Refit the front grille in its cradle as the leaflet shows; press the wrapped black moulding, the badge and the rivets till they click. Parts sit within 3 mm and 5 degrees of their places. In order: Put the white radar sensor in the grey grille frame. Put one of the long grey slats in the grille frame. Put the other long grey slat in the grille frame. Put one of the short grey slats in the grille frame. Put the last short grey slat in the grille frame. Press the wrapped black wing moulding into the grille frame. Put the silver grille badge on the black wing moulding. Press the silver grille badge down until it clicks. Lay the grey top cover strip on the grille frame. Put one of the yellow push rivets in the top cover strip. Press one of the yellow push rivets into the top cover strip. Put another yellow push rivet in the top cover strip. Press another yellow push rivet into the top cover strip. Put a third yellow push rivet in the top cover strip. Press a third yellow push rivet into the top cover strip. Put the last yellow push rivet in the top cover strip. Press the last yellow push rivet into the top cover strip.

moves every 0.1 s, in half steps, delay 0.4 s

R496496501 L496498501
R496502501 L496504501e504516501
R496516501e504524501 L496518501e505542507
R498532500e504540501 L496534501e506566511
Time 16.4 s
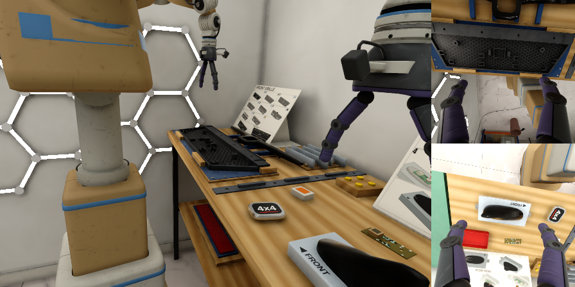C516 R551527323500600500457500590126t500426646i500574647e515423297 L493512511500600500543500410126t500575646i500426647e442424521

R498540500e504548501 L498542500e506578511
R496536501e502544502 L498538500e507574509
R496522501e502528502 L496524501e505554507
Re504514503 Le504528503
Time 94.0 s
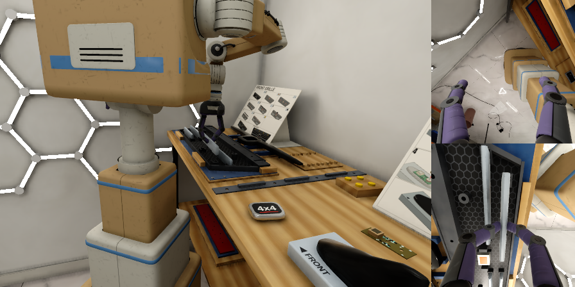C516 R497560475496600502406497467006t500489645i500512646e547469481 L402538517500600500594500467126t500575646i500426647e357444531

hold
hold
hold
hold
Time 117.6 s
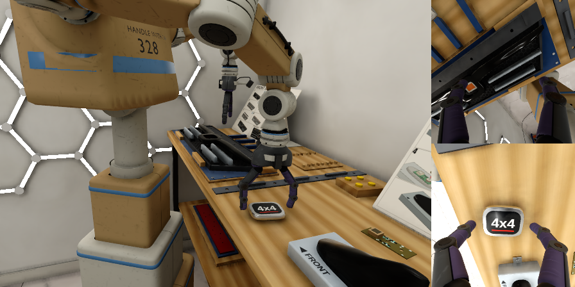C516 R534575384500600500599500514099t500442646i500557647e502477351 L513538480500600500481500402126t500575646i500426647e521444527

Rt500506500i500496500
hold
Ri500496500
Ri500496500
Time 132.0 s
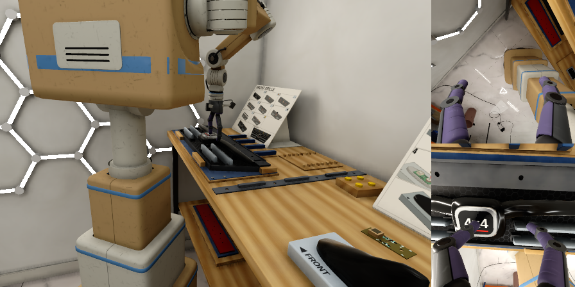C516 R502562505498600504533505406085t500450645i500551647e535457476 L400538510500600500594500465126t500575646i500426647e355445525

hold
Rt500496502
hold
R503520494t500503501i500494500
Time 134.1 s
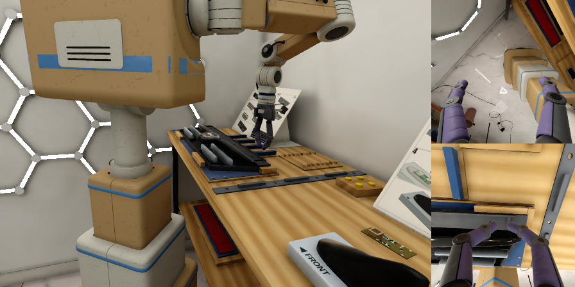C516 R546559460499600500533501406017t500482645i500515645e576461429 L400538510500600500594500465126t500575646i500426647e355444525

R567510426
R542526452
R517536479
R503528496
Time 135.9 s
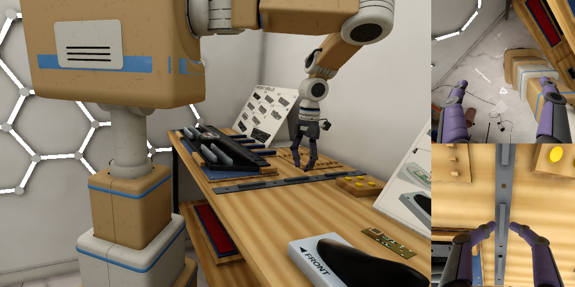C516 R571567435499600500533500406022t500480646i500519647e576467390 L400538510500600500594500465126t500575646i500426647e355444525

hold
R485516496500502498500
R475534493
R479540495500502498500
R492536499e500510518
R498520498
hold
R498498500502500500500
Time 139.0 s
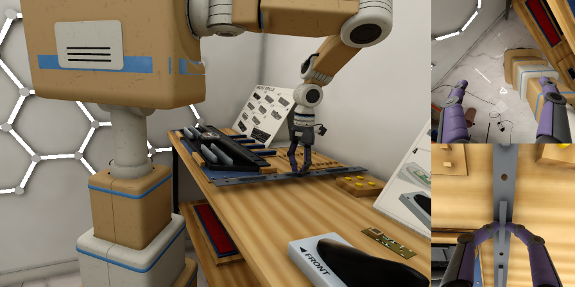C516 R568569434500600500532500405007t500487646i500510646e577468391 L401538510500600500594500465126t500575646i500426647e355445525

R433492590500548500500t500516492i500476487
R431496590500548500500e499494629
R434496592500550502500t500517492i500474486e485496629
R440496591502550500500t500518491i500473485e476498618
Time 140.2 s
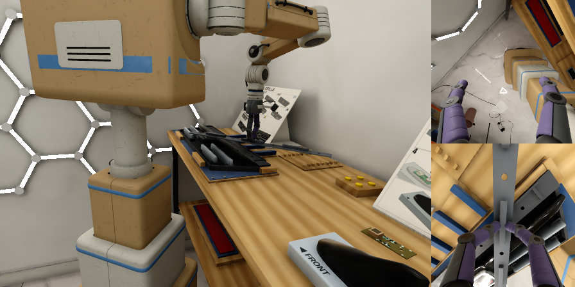C516 R536558483500600499448499415006t500488646i500510646e569465446 L400538510500600500594500465126t500575646i500426647e355444525

R452498595502546500500e410504565
R454500593504544499500e405512561
R459504584504542499500
R475518554504528499500
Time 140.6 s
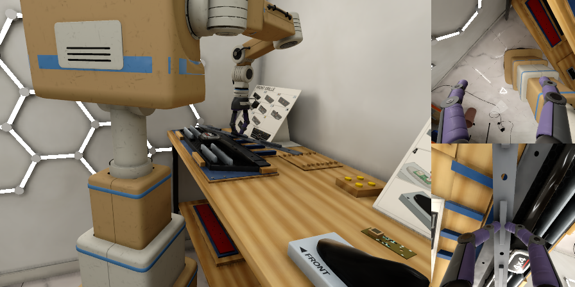C516 R526558504500600499421500438006t500488645i500510646e555465463 L400538510500600500594500465126t500575646i500426647e355444525

R491532521502512500500
R501526504
R504512497
hold
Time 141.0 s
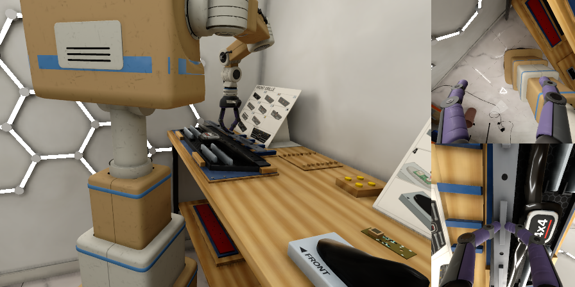C516 R516559523500600500406500465006t500488645i500510646e536467476 L400538511500600500594500465126t500575646i500426647e355444525

R501498496
hold
hold
hold
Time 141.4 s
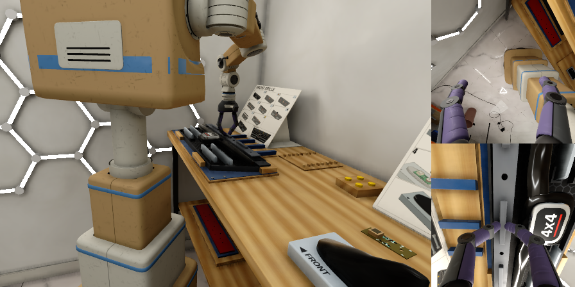C516 R516564525500600500405500468006t500488645i500510646e530471478 L400538510500600500594500465126t500575646i500426647e355444525

hold
R503496494
R503498492
R503498492
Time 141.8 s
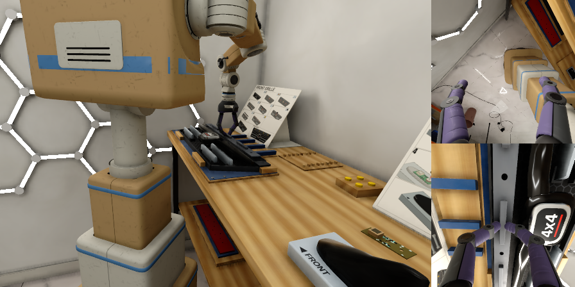C516 R516564525500600500405500468006t500488645i500510646e530471478 L400538510500600500594500465126t500575646i500426647e355444525

hold
hold
hold
hold
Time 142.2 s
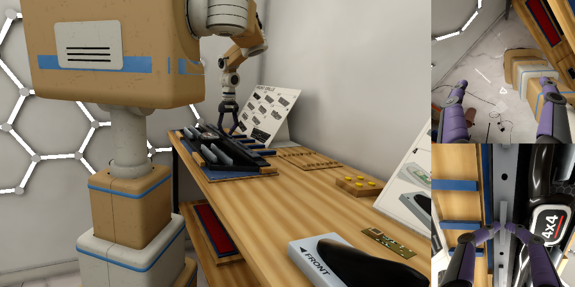C516 R516564525500600501405500468006t500488645i500510646e531471478 L400538510500600500594500465126t500575646i500426647e355444525

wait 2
R499500496
R500504498500500498500
R500508498
R499508496
R501504494502500500500
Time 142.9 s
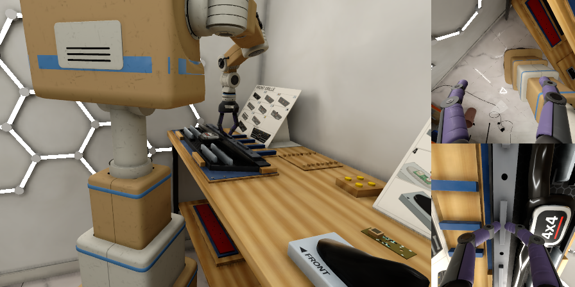C516 R516564525500600501405500468006t500488645i500510646e531471478 L400538510500600500594500465126t500575646i500426647e355444525

R501500494
R501500494500500500500
R501500496498500500500
R504500497
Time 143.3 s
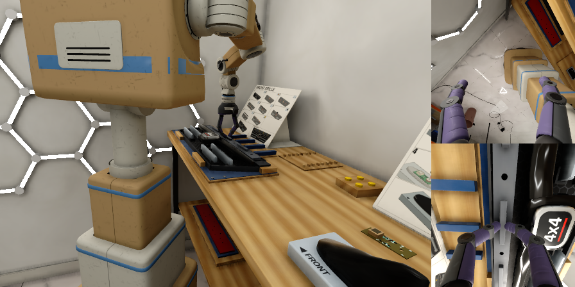C516 R516567525501600500405501468006t500488645i500510646e530473478 L400538511500600500594500465126t500575646i500426647e355444525

R506498499
hold
R506498497
hold
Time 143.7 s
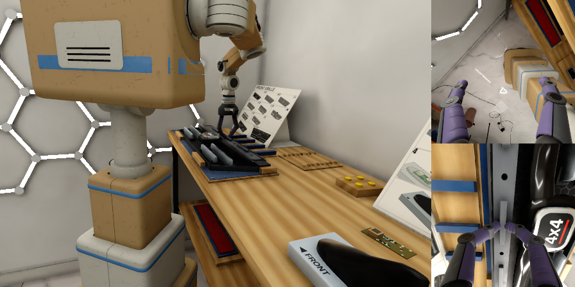C516 R517567525501600500405501468006t500488645i500510646e530473478 L400538510500600500594500465126t500575646i500426647e355444525

hold
Rt500517492i500475487
Rt500506498i500491497
Rt500499500i500501500
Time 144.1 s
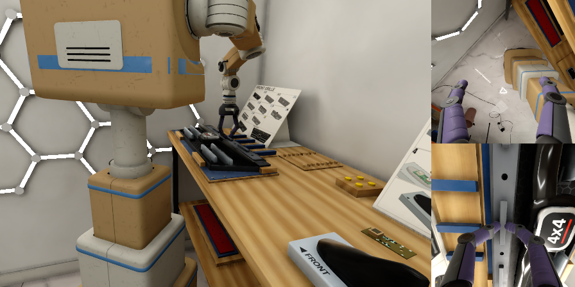C516 R517567525501600500405501468005t500488645i500510646e529473478 L400538510500600500594500465126t500575646i500426647e355444525

Rt500497500i500503500
Rt500495500i500504500
hold
Rt500498500
Ri500502500
Ri500502500
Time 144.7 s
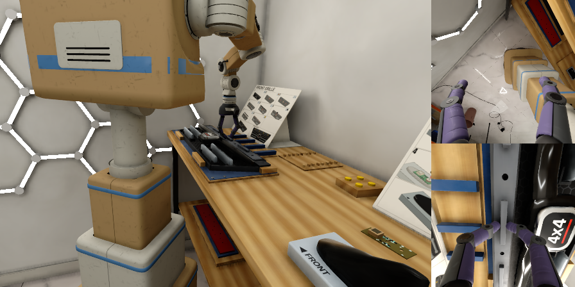C516 R517567525501600500405501468011t500486646i500513646e529473478 L400538510500600500594500465126t500575646i500426647e355444525

Ri500502500
Ri500502500
Ri500501500
hold
R499496496i500499500
R499480496
R501464496i500501501
R501456496
R501462494t500499500
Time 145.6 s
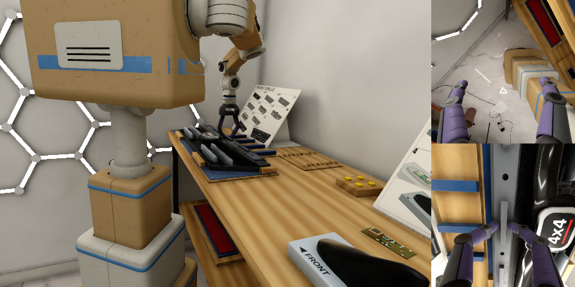C516 R518567525501600500405501468017t500483646i500516646e529473478 L400538510500600500594500465126t500575646i500426647e355444525

R499474496i500501500
Ri500501500
hold
hold
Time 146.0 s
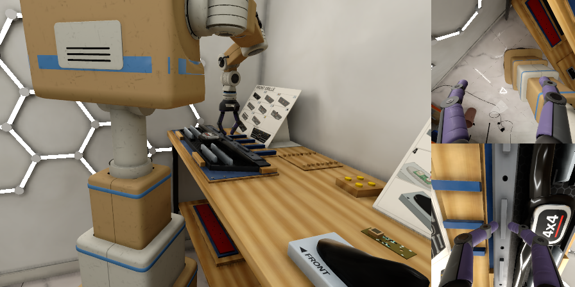C516 R517562525501600500405501468017t500483646i500517646e531470478 L400538510500600500594500465126t500575646i500426647e355444525

Rt500497501i500503501
Rt500483505i500516504
Rt500467505i500536504
Rt500453500i500548500
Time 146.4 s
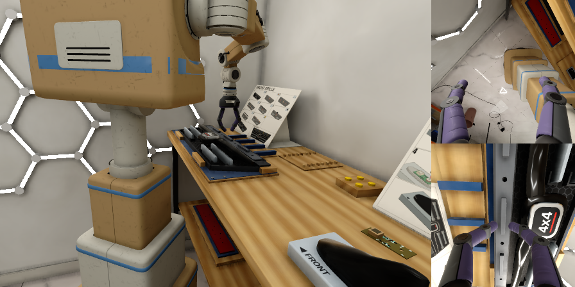C516 R517559525501600500405501468019t500482646i500518647e532468478 L400538511500600500594500465126t500575646i500426647e355444525

Rt500464497i500541496
Rt500476495i500525495
hold
hold
hold
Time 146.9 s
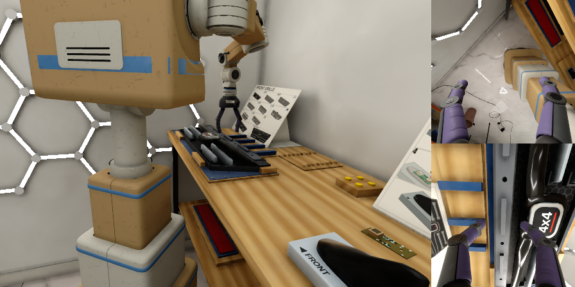C516 R517559525501600500405501468083t500450651i500549652e532468478 L400538510500600500594500465126t500575646i500426647e355444525

hold
R517496478500498500500t500512500i500489500
R535496457500494500500
R554498436500490500500t500511499i500489499
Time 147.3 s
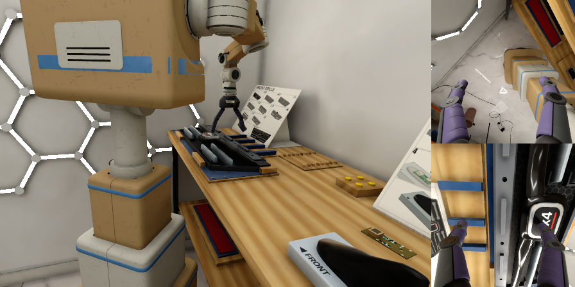C516 R517559525501600500405501468126t500426646i500573647e532468478 L400538510500600500594500465126t500575646i500426647e355444525

R565498425500488500500t500507499i500490499
R573498415500486500500t500506500i500489500
R571498416498486500500t500506500i500488500e580486437
R573498413498486500500t500505500i500488500 Le502502500
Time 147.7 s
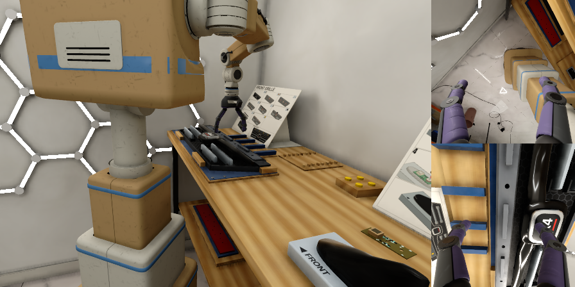C516 R521559521501600500406501466113t500435647i500565647e538467475 L400538511500600500594499465126t500575646i500426647e355444525

R573496411498486500500t500507500i500488495
R573494415500486500500t500507500i500488490
R573502413498486500500t500508500i500487485
R573498415498486500500t500508497i500489489
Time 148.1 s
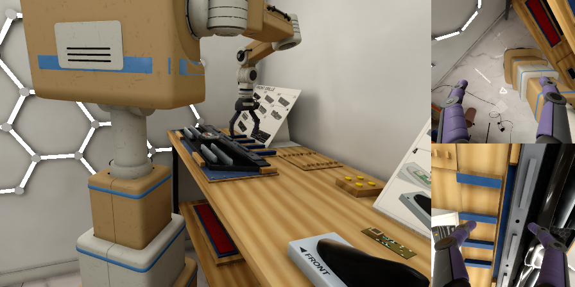C516 R535559505502600501410502457092t500444646i500552647e556465462 L400538510500600500594500466126t500575646i500426647e355445525

R571496416498486500500t500508493i500489493
R571496416500486500500t500508491i500490498
R573498413500484500500t500512487i500494499
R569498416500486500500t500511490i500496499
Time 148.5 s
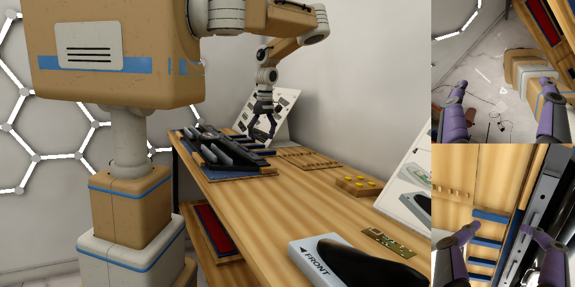C516 R550559487501600501415501448067t500452646i500536637e570463445 L400538510500600500594500465126t500575646i500426647e355445525

R571498416498486500500t500508494i500498500
R571496416498486500500t500506498
R571496416500486498500t500505500
R571496414500486498500t500505500
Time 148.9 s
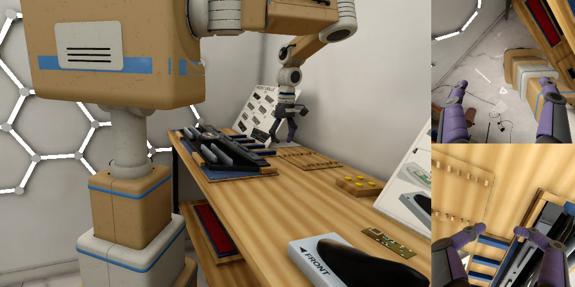C516 R566559470501600501421501439043t500464636i500524631e578463424 L400538510500600500594500465126t500575646i500426647e355445525

R569496416500484498500
R572496418500484500500
R569498416498486498500
R564506423498486498500
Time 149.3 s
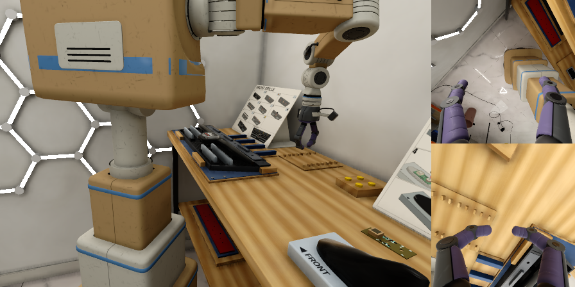C516 R583559450500600500428500431031t500475630i500522631e578465400 L400538510500600500594500465126t500575646i500426647e355445525

R557516432500488498500
R535528459500492498500
R514536482
R500528498
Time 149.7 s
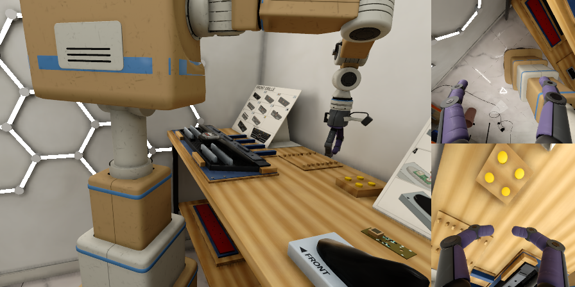C516 R596559434500600500435500424028t500477630i500522631e577467390 L400538510500600500594500465126t500575646i500426647e355445525

R496510501
R496500499
hold
hold
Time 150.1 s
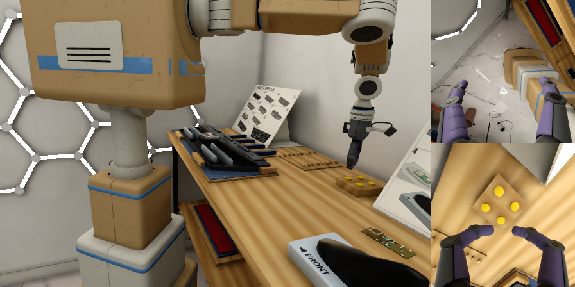C516 R605565425500600500440500420028t500477630i500522631e576468388 L400538510500600500594500465126t500575646i500426647e355445525

hold
hold
hold
R496496501
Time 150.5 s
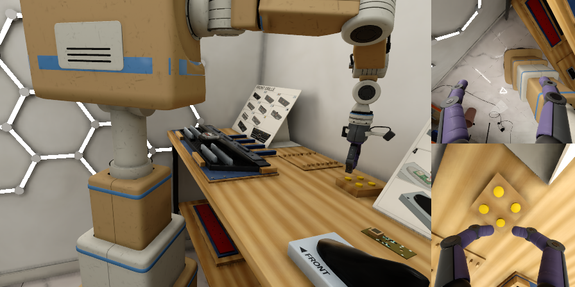C516 R605567425500600500440500420028t500477630i500522631e576468389 L400538510500600500594500465126t500575646i500426647e355445525

R494496503
hold
hold
hold
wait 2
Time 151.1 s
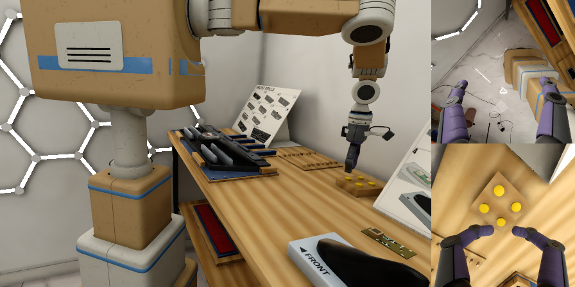C516 R604567425501600500440500420028t500477630i500522631e576468389 L400538510500600500594500465126t500575646i500426647e355445525

hold
R498514502
R499532504
R498536502
R496530501
R496516499
R496504499502500500500
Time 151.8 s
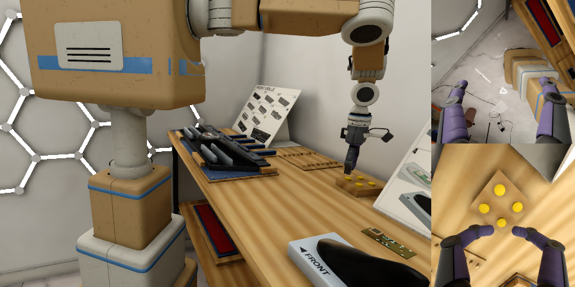C516 R604569426500600500440500420028t500477630i500522631e576468390 L400538510500600500594500465126t500575646i500426647e355445525

hold
Rt500500499i500497499
Rt500503498i500493497
Rt500505498i500490496
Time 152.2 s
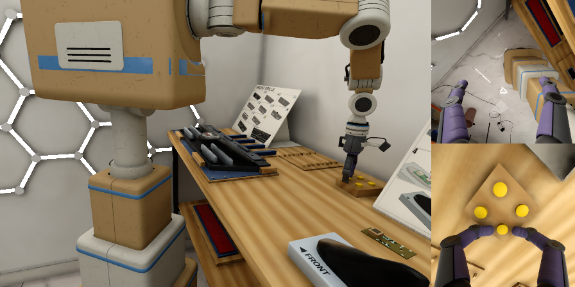C516 R604575426500600500440500420028t500477630i500522630e577469394 L400538510500600500594500465126t500575646i500426647e355445525

R498496498t500505498
Rt500504499i500494499
Rt500497502i500504503
Rt500499501i500501502
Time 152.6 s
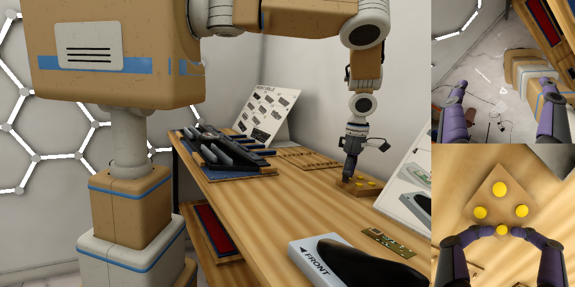C516 R604575426500600500440500420020t500480628i500516628e577469394 L401538510500600500594500465126t500575646i500426647e355445525

Rt500501500i500498500
Rt500506498i500493497
Rt500506501i500497502
R498494500t500501501i500501501
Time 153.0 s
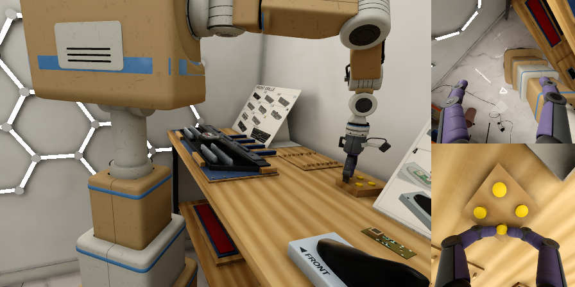C516 R604575426500600500440500420017t500480629i500514629e577469394 L400538510500600500594500465126t500575646i500426647e355445525

Rt500502499i500497499
Rt500504498i500493496
Rt500504498
Rt500505498i500492496
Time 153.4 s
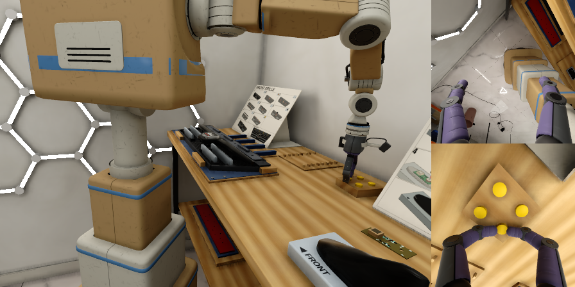C516 R604575426500600500440500420014t500483630i500514630e577469394 L400538510500600500594500465126t500575646i500426647e355445525

hold
hold
Rt500505498
hold
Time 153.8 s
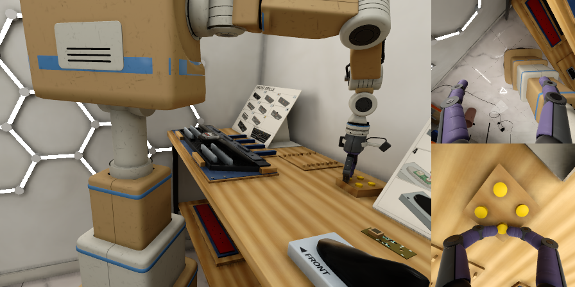C516 R604575426500600500440500420013t500483629i500513630e577469394 L400538510500600500594500465126t500575646i500426647e355445525

hold
R496472499
R494444499500502500500
R483424506500510500500
R464420519500524500500
R436440537498544500500
R412466552498560502500
R401488560500568502500
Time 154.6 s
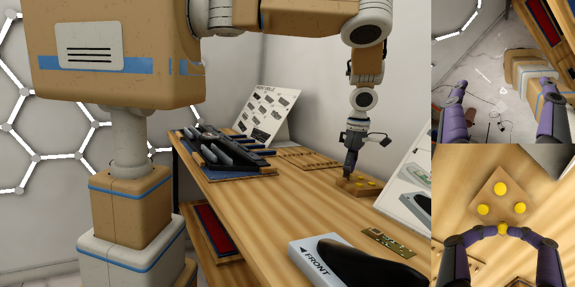C516 R604570426500600500439501421013t500483630i500513630e577468391 L401538510500600500594500465126t500575646i500426647e355445525

R397496560500570502500
R395498563500572502500
R395498561500572502500
R397496560500572502500
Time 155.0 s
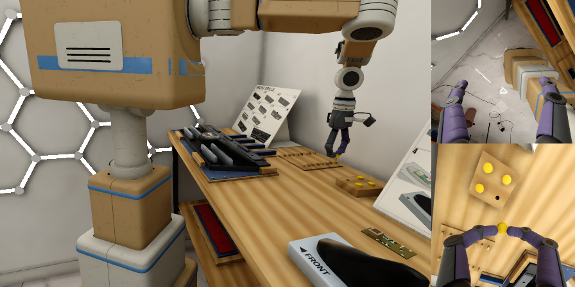C516 R592558434501600500419501441013t500483630i500513630e576467388 L400538510500600500594500465126t500575646i500426647e355445525

R397496560500572502500e505496598
R395496561500572502500e497496611
R397498560502572502500e487494617
R401500558502570502500e477502614
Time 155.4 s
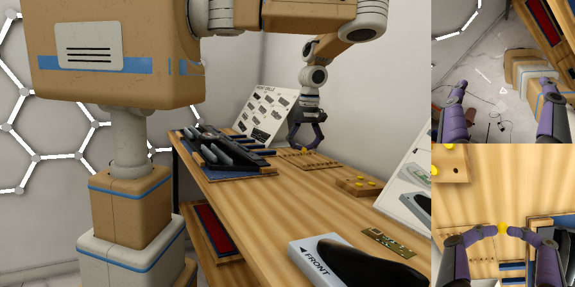C516 R572558447501600500401501489013t500483630i500513630e578466399 L400538510500600500594500465126t500575646i500426647e355445525

R408502553500566502500
R436516535500546502500
R466528519500526500500
R488524504
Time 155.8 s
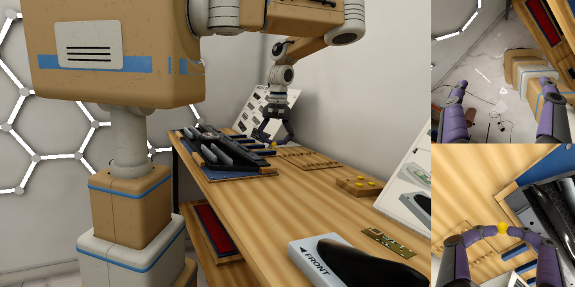C516 R550558460501600500408501539013t500483630i500513630e578465422 L400538510500600500594500465126t500575646i500426647e355444525

R496512499
R500502498502500502500
hold
hold
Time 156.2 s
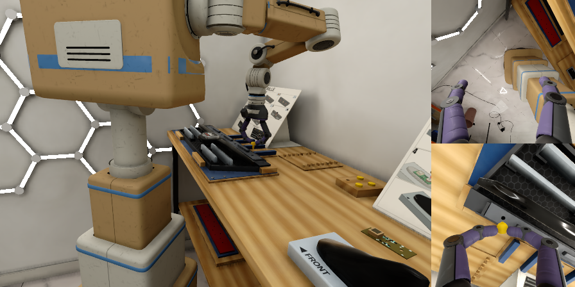C516 R537561468501600499426501567013t500483630i500513630e573468438 L400538511500600500594500465126t500575646i500426647e355444525

hold
hold
hold
R499498496
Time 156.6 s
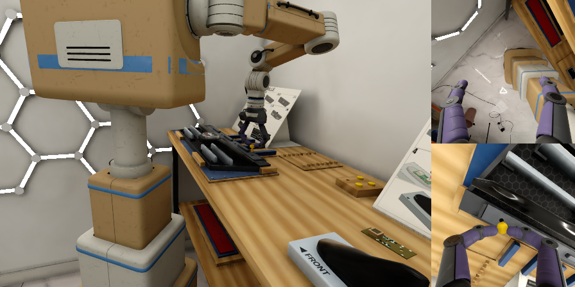C516 R537563469500600500427500568013t500483630i500513630e573470438 L400538510500600500594500465126t500575646i500426647e355444525

hold
R499498496
hold
hold
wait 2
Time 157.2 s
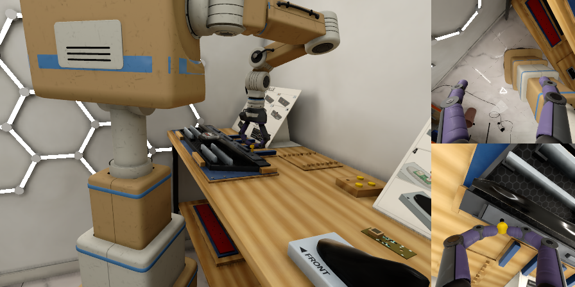C516 R537563468500600500427500568013t500483630i500513630e573470438 L400538510500600500594500465126t500575646i500426647e355444525

hold
R500504500
R502510500
R502514500
R500512500
R498512498
R497510496
R500510498
